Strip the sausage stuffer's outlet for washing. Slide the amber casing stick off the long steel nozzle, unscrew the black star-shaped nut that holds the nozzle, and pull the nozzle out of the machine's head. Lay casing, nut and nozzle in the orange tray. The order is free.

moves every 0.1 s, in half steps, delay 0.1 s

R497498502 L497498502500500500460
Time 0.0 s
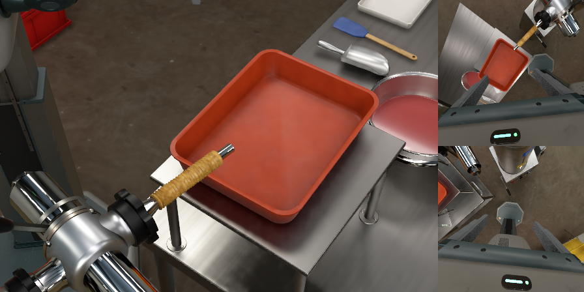C549 R371644431500600500401500489128e288593427 L508632434500600500401500489128e427583456

L494504499500502500460
L489512493500508500460
L481532482500518500468
L471554469500530500500
L463574456500540500500e463510478
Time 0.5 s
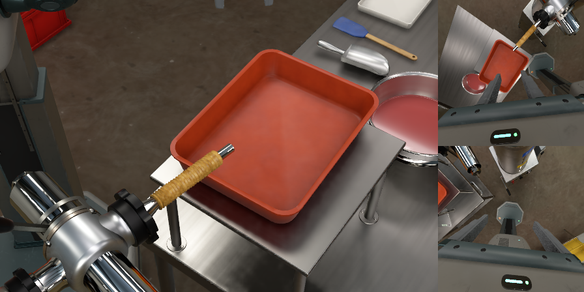C549 R372644432500600500401500489128e288593427 L506637432500600500400500496056e425584454

L455588446499548498500e462512477
L452596441499552498500e460512475
L450600440500554500500e462516474
L450602440500554500500e468518472
L450602440500554500500e473520473
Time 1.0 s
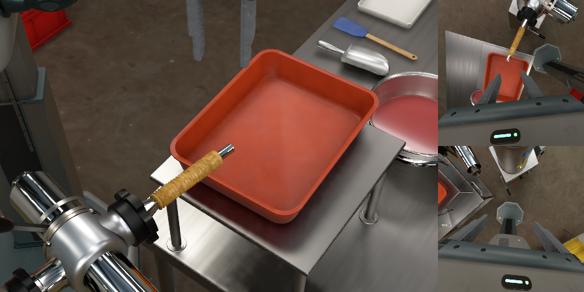C549 R371644431500600500401500489128e288593427 L498655420500600500405500530056e418586450

L450602440500554500500e476520473
L449602438497554500500
L452600441497552500500
L454594445498550501500
L461578454500542500500
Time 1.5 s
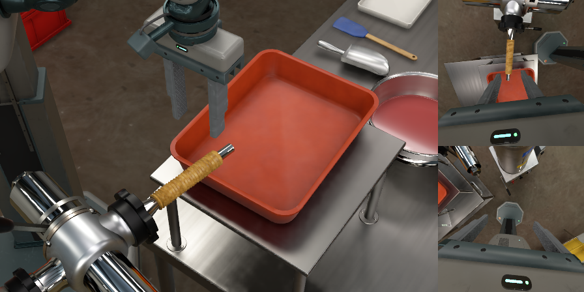C549 R371644431500600500401500489128e288593427 L489676408500600500421500562056e413590445

L470558465500532500500e498514481
L480536480499520498500
L488518491
hold
hold
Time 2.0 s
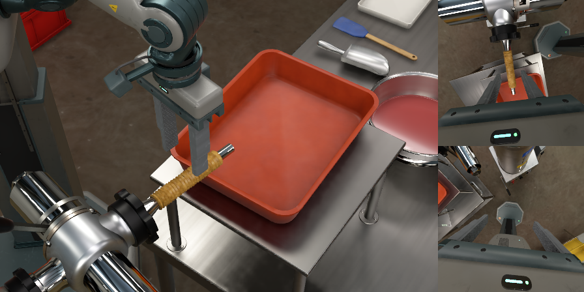C549 R371644431500600500401500489128e288593427 L485684403500600500431500573056e413591443

hold
hold
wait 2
L498496504
L497496505
hold
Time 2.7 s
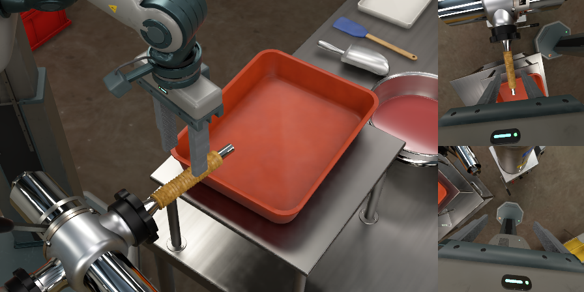C549 R371644431500600500401500489128e288593427 L485684403500600500431500573056e413591443

hold
hold
L498498501500500500497
L498504501500500500496
L500514503500502500497
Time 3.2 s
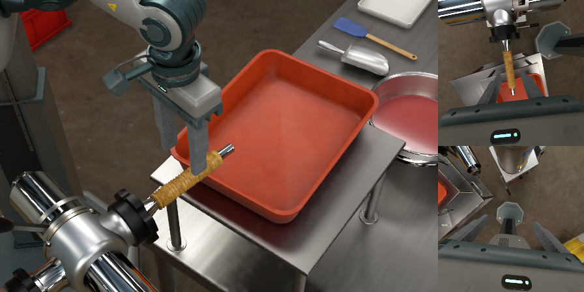C549 R371644431500600500401500489128e288593427 L485684403500600500431500573052e413591443

L500532503
L501548502500502500497
L502560499
L502562499501500502497
L500552500
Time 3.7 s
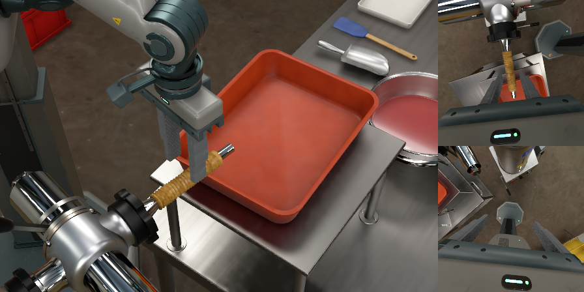C549 R371644431500600500401500489128e288593427 L485691403500600500432500573044e414594439

L500538500e515514486
hold
L498510504
hold
L497498502499500498497
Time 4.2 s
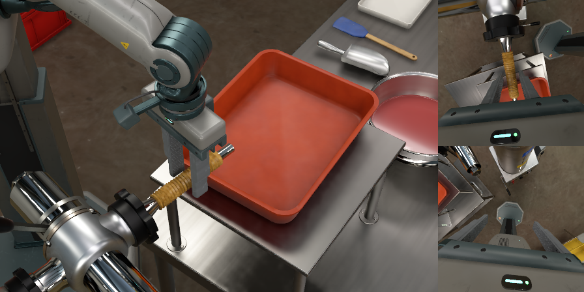C549 R371644431500600500401500489128e288594427 L485698403499600501432499573044e416595438

L497498502499500498496
L498498501500500500497
hold
L498498501500500500497
hold
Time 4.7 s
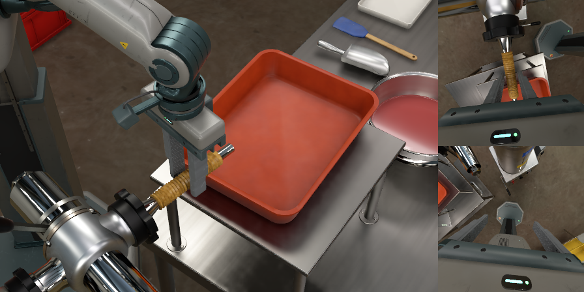C549 R371644431500600500401500489128e288594427 L485698403500600500432499573035e416595438

L498498504500500500497
hold
L498496504500500500497
hold
L498498501500500500497
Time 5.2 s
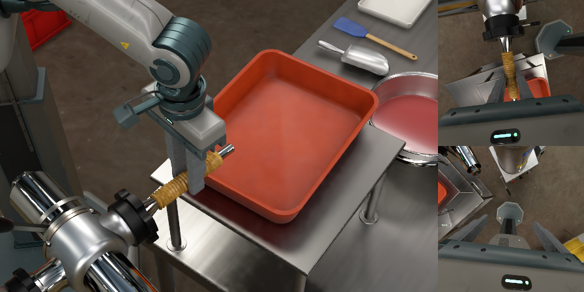C549 R371644431500600500401500489128e288594427 L485698403500600500432499573029e416595438

hold
L497498502500500500497
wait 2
L502498506
L506498511
L517498522
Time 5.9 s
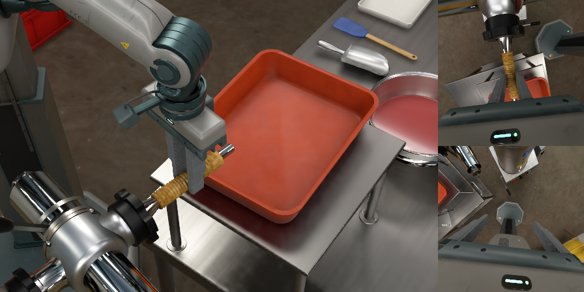C549 R371644431500600500401500489128e288594427 L486698403500600501432499573026e416595438

L532498534
L551498552
L569498568
L580498580e574484526
L587498585
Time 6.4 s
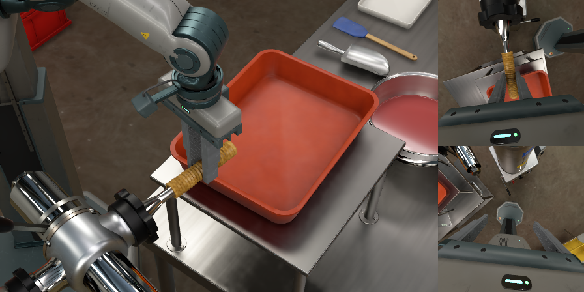C549 R371644431500600500401500489128e288594427 L494698411499600500432499573026e424593441

L588498586
L587498585
L581496581
L574496574
L557498560e555498525
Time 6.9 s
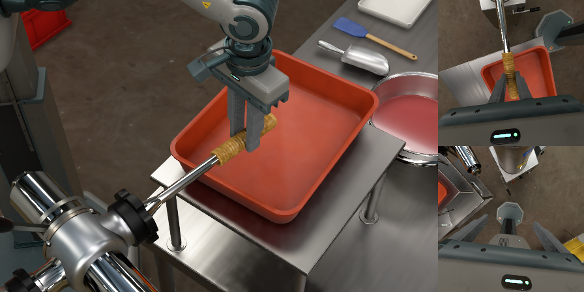C549 R372644431500600500401500489128e288593427 L511698427499600500432499573026e440591447

L542498544e540500519
Le524500511
L508496514
hold
hold
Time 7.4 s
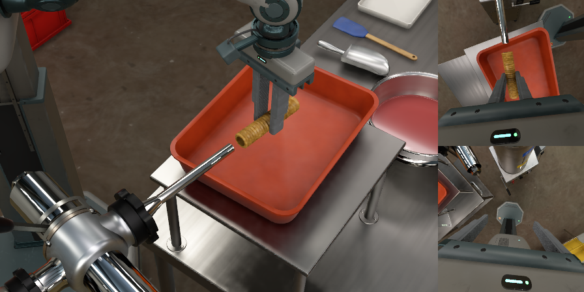C549 R372644432500600500401500489128e288594427 L518698433499600500432499573026e445591450

hold
hold
L504508505500504500500
L511524504499508498500
L519550505499518498500
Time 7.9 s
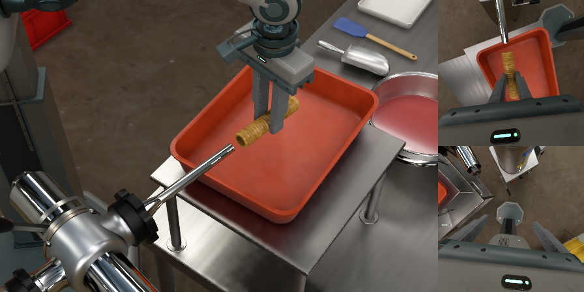C549 R371644431500600500401500489128e288593427 L519699434500600501432499574026e446591450

L528576506499524498500
L531598507499526498500
L528612506499522498500
L519616505499516498500e574550488
L508610504
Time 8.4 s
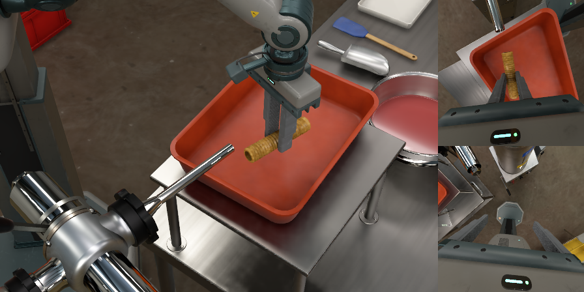C549 R372644431500600500401500489128e288594427 L524715434500600500444500583026e458598449

L502586503
L497560502
L497536502
L497522502
hold
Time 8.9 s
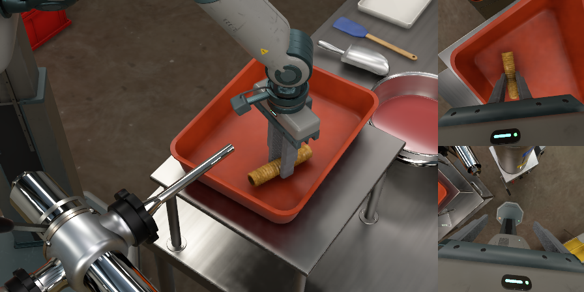C549 R371644431500600500401500489128e288594427 L525730434500600500446500584026e465603447

L498502501500500500518
hold
hold
hold
hold
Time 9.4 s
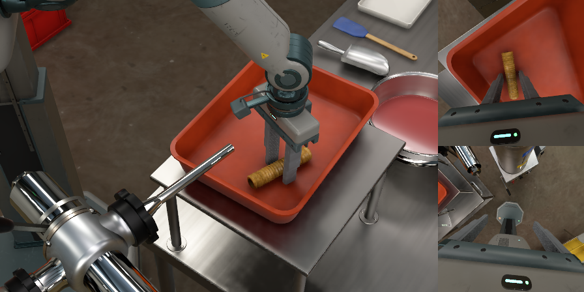C549 R372644431500600500401500489128e288594427 L525732434500600500446500584044e465604447

hold
hold
hold
L497498502
hold
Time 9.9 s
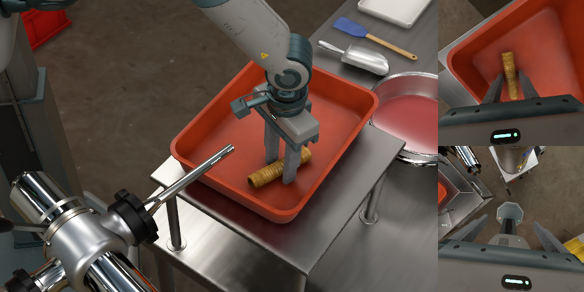C549 R371644431500600500401500489128e288594427 L525731434500600500446500584044e465604447

L497496502
hold
hold
L497480502
L497460502
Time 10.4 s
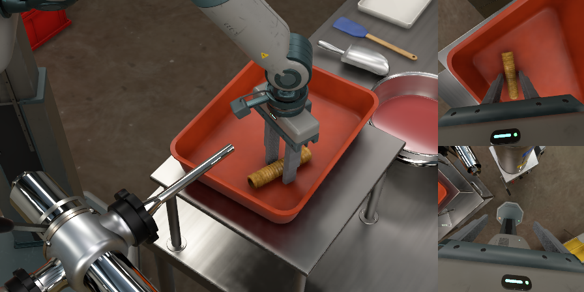C549 R371644431500600500401500489128e288594427 L525731435500600500446500584044e465603447

L496422501497500500500
L489388499494500499500
L475366491484502500500e447426559
L458358482473506501500e445412586
L443368473460508501500e442414594
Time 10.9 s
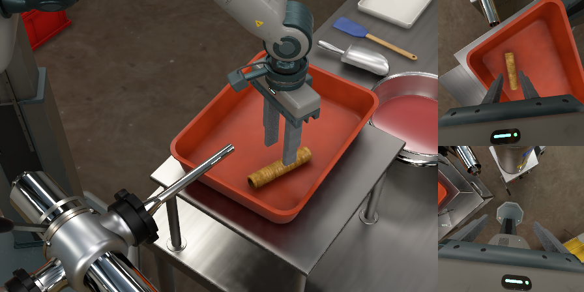C549 R371644431500600500401500489128e288594427 L523712433501600493447506584044e456592455

L434382465452510500500e436426583
L427404458449510499500e436440571
L421422450448510498540e442450566
R497500500 L414442443446510499540e455458563
L411456438446512499540e470468559
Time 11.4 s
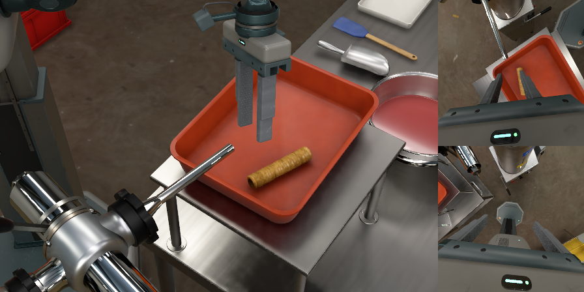C549 R371644431500600500401500489128e288594427 L509693424500592461453534581080e444579471

L408470435446512499540e484476551
L406480432446512499500e495486539
L402490430446510499500e505494519
L400498428447510501500e507506489
L399502426446510499500e501520443
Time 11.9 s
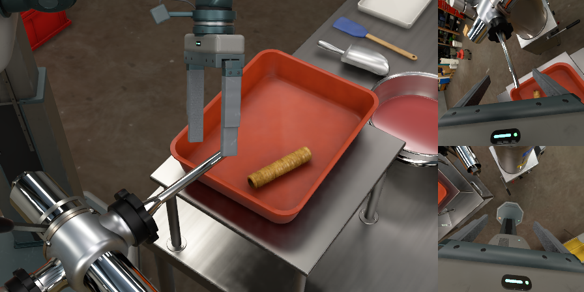C549 R371644432500600500401500489128e288594427 L491690410496572431458562567120e442576478

L398506425446510499500e491538398
L401508425446510499500e487554370
L406508429449510497500e489568359
L426506444458508498500e487570373
L444502460468506497500e486562394
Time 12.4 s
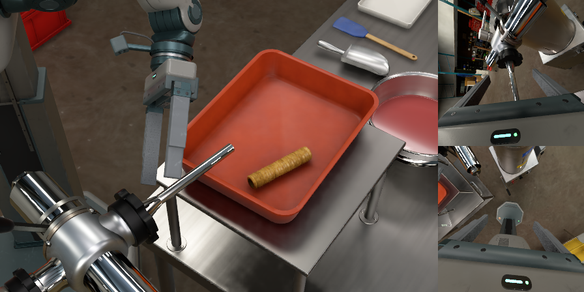C549 R371644431500600500401500489128e288594427 L472692396491545411463581545120e439585456

L467500480479502499500e489544430
hold
hold
hold
hold
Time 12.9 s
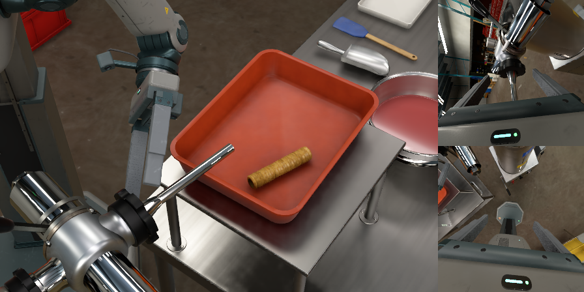C549 R371644432500600500401500489128e288593427 L468692393490537408464585538120e438590447

hold
hold
hold
L496500498500502500490e490508485
L495504491e481518469
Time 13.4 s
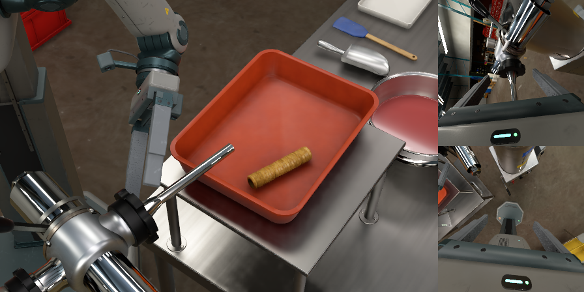C549 R371644431500600500401500489128e288594427 L468692393490537408463585538110e438591447

L493510475e466532450
L492516461e463538443
L491520449e455546436
L491522449e453552433
L491518459500500500500e452550439
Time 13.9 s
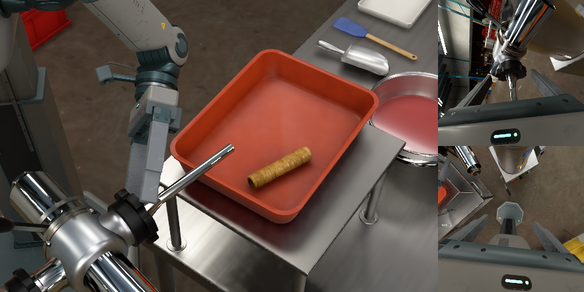C549 R371644431500600500401500489128e288594427 L467695385489537408464585539110e431598437

L493512472e459542451
L493506485
hold
hold
L498498501500500500460
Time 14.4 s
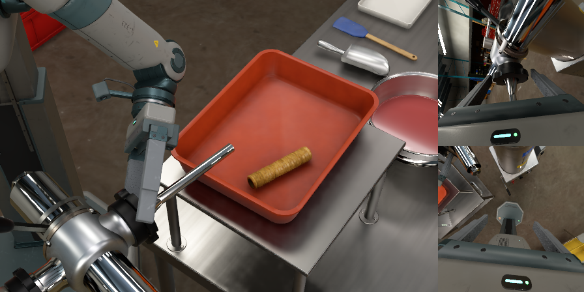C549 R371644431500600500401500489128e288593427 L466697381489538408464585539110e426603431

L500498503500500500460
L500498503500500500460
L498498504500500500490
L498498504501500502490
L498500504510500510490
L497502505520500520500
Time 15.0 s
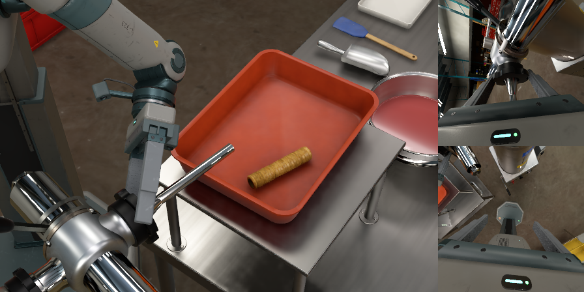C549 R371644431500600500401500489128e288593427 L466697381489537408464585539091e426603431

L497502505533500530500
L497504505538500536500
L495504507542500538500
L495502507542500538500
L495502507542500538500
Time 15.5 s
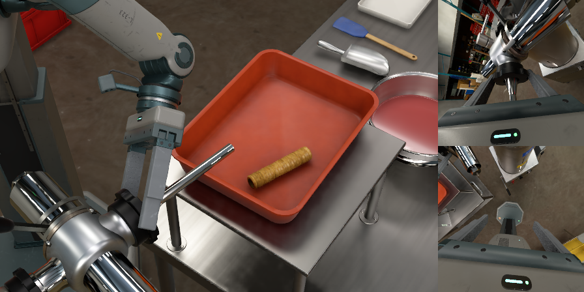C549 R371644432500600500401500489128e288594427 L466698382480553417449566555091e424597436

L495502507542500538500
L496502508541500536500
L496502508540500538500
L496500508540500538500
L496500508540500538500
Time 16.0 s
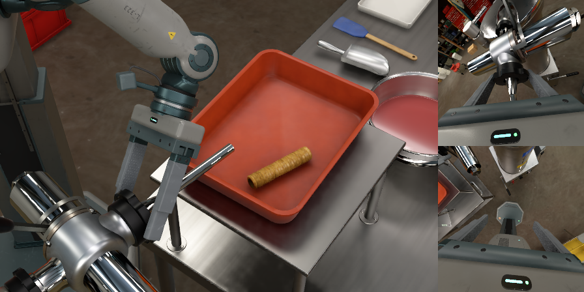C549 R371644431500600500401500489128e288593427 L465698382464566434436534569091e427597437

L495500507540500538500
L493500508540500538500
L493500508540500538500
L493498508540500538500
L493498508540500538500
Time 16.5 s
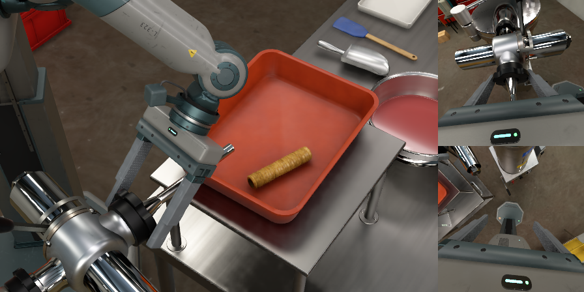C549 R371644431500600500401500489128e288593427 L464699383447571453432497573091e434602433

L493498508540500538500
L495498509540500538500
L496496508540500538500e560552476
L496496508540500538500e561554478
L496496508540502538500e561558478
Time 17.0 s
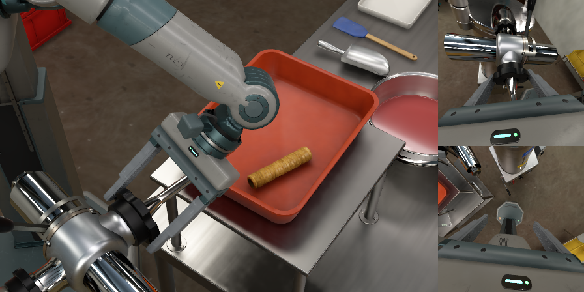C549 R371644431500600500401500489128e288593427 L464698384429565472437460567091e445611429

L496496508540500538500e558562477
L496496508540500538500
L495496507540500538500
L496494508538500536500
L497496505532500531500e547558489
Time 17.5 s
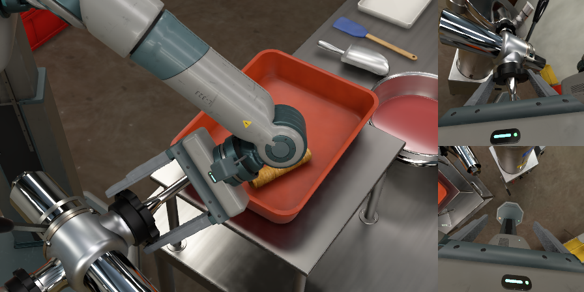C549 R371644431500600500401500489128e288593427 L463698385414550488451430552091e455622425

L497496505523500523519
L498496504514500515500
L498498504e518516501
hold
hold
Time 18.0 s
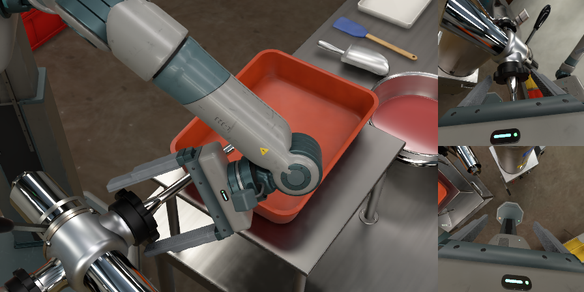C549 R372644432500600500401500489128e288593427 L463698386409540494461418541110e460627425

L494496502
hold
hold
hold
hold
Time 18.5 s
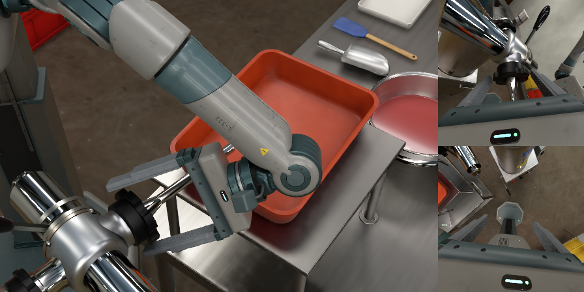C549 R371644431500600500401500489128e288593427 L463698385408540494462418542110e461626425

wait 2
L497498502489500489500
L498498501477500477500
L498498501467500467500
L498500501463500463500
L498500501460500462500
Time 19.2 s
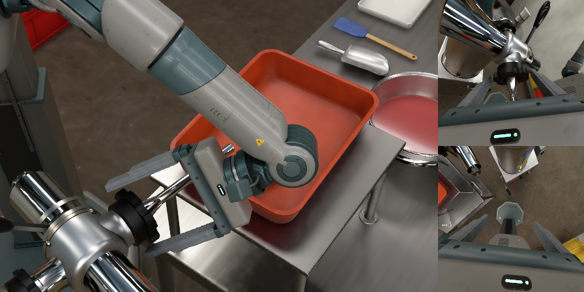C549 R372644431500600500401500489128e288593427 L463698385413549489453428550110e455619427

L500502500460500462500
L502502499460500462500
L503502498460500462500e452446523
L503500498461500460500
L502500499461500460500e440460514
